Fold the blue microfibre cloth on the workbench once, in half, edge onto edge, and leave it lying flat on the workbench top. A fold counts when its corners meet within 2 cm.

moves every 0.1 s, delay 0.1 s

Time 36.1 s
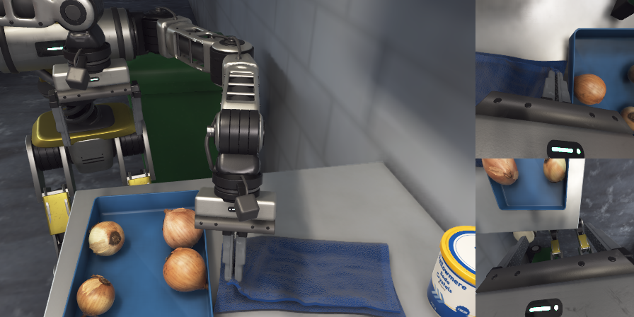C534 R440589397500600500407500464110e368532394 L498617345498594466401502510003e495567436

L497512501
L497513501
L497512500
L499509500500500500513
hold
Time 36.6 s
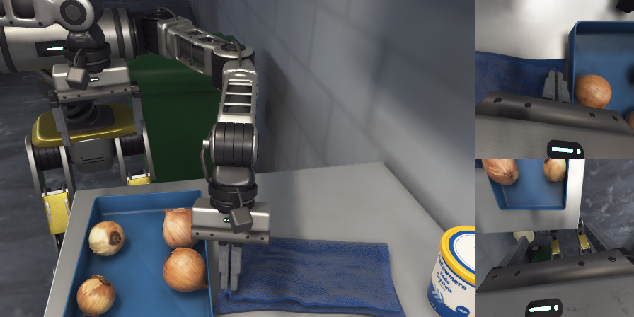C534 R440589397500600500407500464110e368532394 L496623346498594466401502510003e496570436

hold
hold
L500499500
L501493500
L502486500
L506476502
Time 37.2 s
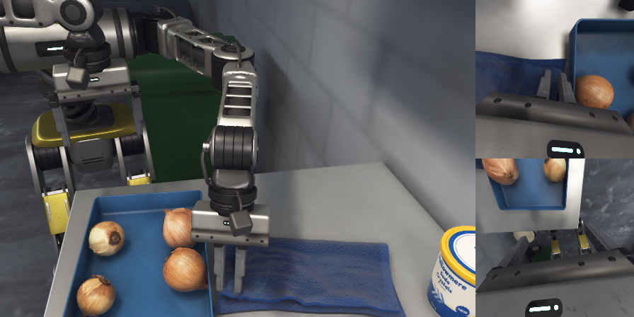C534 R440589397500600500407500464110e368532394 L496623346498594466401502510016e496570436

L510470504500500500519
L512478505
L512490505500499500500
L513498505500497499500
L513499504500495498500
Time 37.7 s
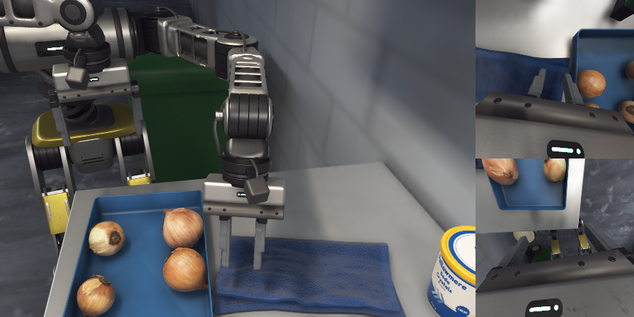C534 R440589397500600500407500464110e368532394 L501613347498594466400502510035e498565438

L514500504500492498500
L514500504499490498500
L514501504499487497500
L514500503498485496500
L514500502497483496500e503492502
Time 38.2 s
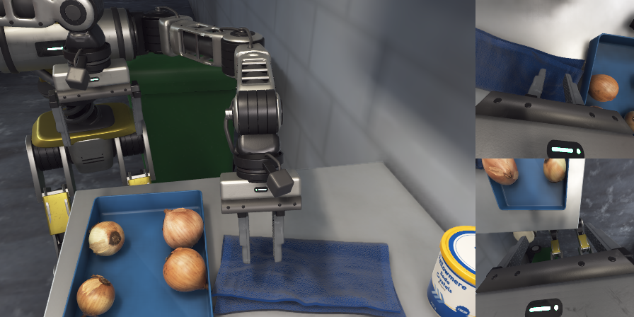C534 R440589397500600500407500464110e368532394 L509612350508594466400506493035e501564441

L514500502496481495500e503493504
L513499501495479495500
L512500501494478495500
L512500500492477494500
L512500500491477494500
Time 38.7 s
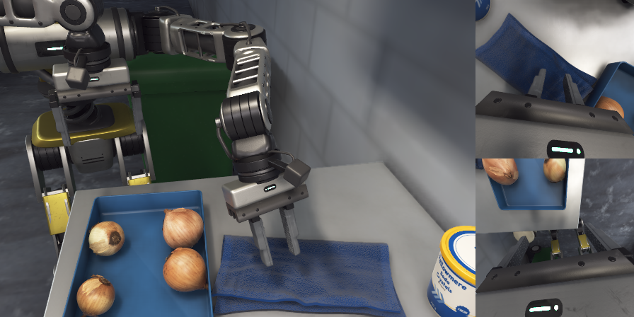C534 R440589397500600500407500464110e368532394 L516612351527590465409512460035e502562442

L510500499490477494500
L510500499488478494500
L509501499488480494500
L508501499488481495500
L506500499489484496500
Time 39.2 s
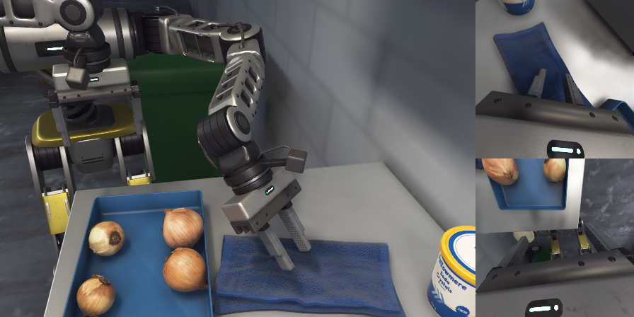C534 R440589397500600500407500464110e368532394 L522612350553577466438509422035e501562441

L505499499490488496500
L503500499494493498500
hold
hold
L500500500500500500500
